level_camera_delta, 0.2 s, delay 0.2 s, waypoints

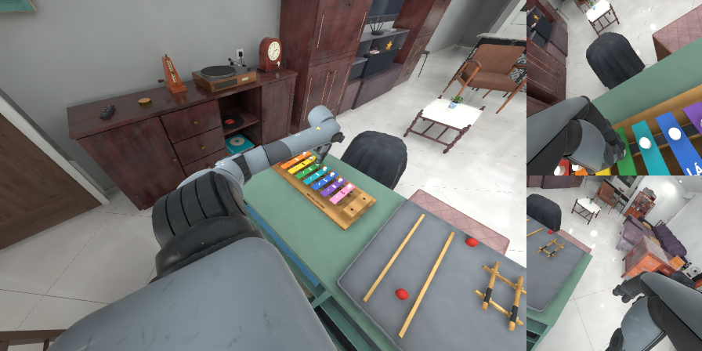R 488 214 -388, 0 100 0, 88 0 47, 96, tips 17 -13 122, 29 106 123, 6 107 125, -18 107 121. L 250 511 593, -15 97 -20, -63 -25 -74, 0, tips 16 -40 123, 24 -48 124, 6 -44 122, -13 -42 60. Base. Head 62 46. Camera 577, 0 72 70, 100 0 0

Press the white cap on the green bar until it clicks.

R502500504499500500500t500500500 L495510500498500501500t505470486i499514493m500508495r500500499 B500500500
